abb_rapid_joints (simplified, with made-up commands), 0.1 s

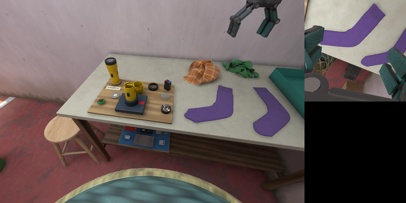R joints 150 43 49 97 -49 -92 32, 677 -270 331, 0 0 -100, 13 -99 0, 102. Torso joints 436. Camera 130 10 486, 69 10 -72, 14 -99 0
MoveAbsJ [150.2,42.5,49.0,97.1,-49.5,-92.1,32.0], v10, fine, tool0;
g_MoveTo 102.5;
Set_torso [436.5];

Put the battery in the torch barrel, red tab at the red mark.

MoveAbsJ [145.3,41.7,53.8,99.3,-51.4,-90.2,17.1], v300, fine, tool0;
g_MoveTo 62.7;
